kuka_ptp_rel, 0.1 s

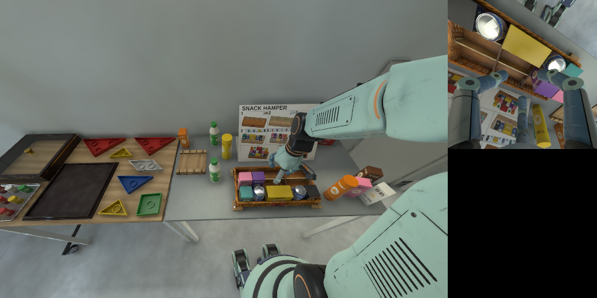R joints 12 0 131 6 39 -98, 316 -61 964, 2 3 -100, 13 99 3, 57, tips 0 -36 146, 32 19 146, -32 19 147. Torso joints 248. Base. Camera 49 199 1490, 62 -9 -78, -14 -99 0

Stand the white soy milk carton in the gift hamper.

PTP_REL {A1 4.10, A2 -0.03, A3 -0.39, A4 0.96, A5 0.69, A6 -3.99}
GRIP(57.8)
